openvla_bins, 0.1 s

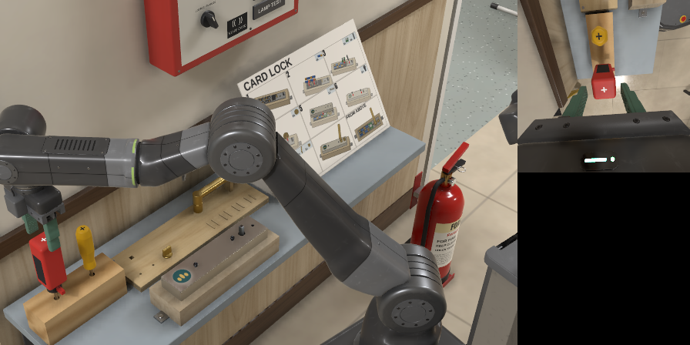R -386 111 1395, 0 78 63, 74 43 -52, 56. Base. Camera 1204, 1 -78 -63

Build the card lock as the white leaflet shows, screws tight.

128 135 134 128 128 128 129 128 128 128
